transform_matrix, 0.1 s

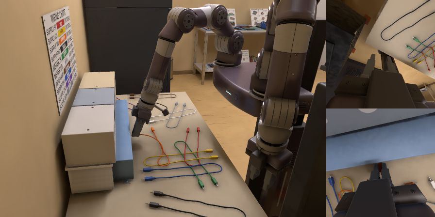R 502 -24 850, 33 0 -94, 0 -100 0, 11. L 199 446 956, -10 -17 -98, 41 -90 12, 32. Base. Camera 552 933 1415, -15 -89 -43, -99 16 1
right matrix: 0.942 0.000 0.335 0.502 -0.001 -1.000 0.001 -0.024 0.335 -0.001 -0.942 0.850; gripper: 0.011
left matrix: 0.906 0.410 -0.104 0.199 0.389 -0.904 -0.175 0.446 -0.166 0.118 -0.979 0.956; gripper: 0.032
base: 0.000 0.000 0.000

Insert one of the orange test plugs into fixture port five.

right matrix: 0.937 -0.005 0.349 0.516 -0.005 -1.000 0.000 -0.024 0.349 -0.002 -0.937 0.852; gripper: 0.000
left matrix: 0.906 0.410 -0.106 0.199 0.389 -0.904 -0.175 0.446 -0.168 0.117 -0.979 0.956
